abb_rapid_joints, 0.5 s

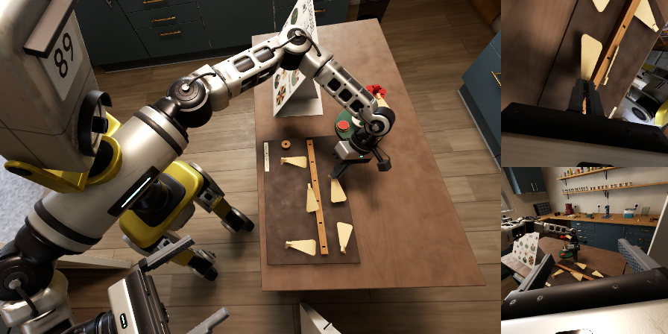R joints 38 32 -15 144 -102 60 -2, 332 -23 412, 32 94 -7, 94 -31 15, 110. L joints 78 76 -97 83 -62 77 -36, 379 398 77, -14 -45 -88, -55 -71 45, 7. Torso joints 475. Base. Camera 440 45 793, -37 27 -89, 78 61 -14
T_ROB_R: MoveAbsJ [37.9,32.5,-14.8,143.7,-102.1,60.1,-1.7], vmax, fine, tool0;
T_ROB_R: g_MoveTo 110.0;
T_ROB_L: MoveAbsJ [77.6,76.3,-97.2,83.5,-62.3,77.4,-36.0], vmax, fine, tool0;
T_ROB_L: g_MoveTo 6.7;
Set_torso [475.2];
Set_base [0.0,0.0,0.0];

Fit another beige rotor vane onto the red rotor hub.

T_ROB_R: MoveAbsJ [38.0,32.4,-14.9,143.7,-102.2,60.1,-1.6], vmax, fine, tool0;
T_ROB_L: MoveAbsJ [91.2,86.1,-88.0,101.8,-79.4,88.1,7.5], vmax, fine, tool0;
T_ROB_L: g_MoveTo 0.3;
